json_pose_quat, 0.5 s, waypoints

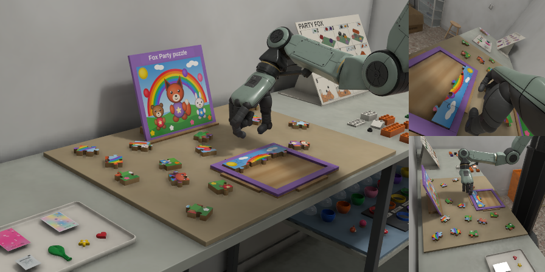R 515 -195 58, -3 3 -100, 57 82 1, 30, tips 22 22 130, 22 90 131, 8 52 86, -13 49 76. Base. Camera 302 1242 585, 21 -91 -35, -97 -25 6
{"arm": {"position": [0.515, -0.195, 0.058], "rotation": [0.019, -0.297, -0.955, -0.011], "gripper": 0.030, "thumb": [0.022, 0.022, 0.130], "index": [0.022, 0.090, 0.131], "middle": [0.008, 0.052, 0.086], "ring": [-0.013, 0.049, 0.076]}, "base": [0.000, 0.000, 0.000]}

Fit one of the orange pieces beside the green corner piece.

{"arm": {"position": [0.620, -0.163, 0.052], "rotation": [0.003, -0.379, -0.926, -0.004], "gripper": 0.029, "thumb": [0.022, 0.022, 0.129], "middle": [0.008, 0.052, 0.089], "ring": [-0.013, 0.049, 0.079]}}
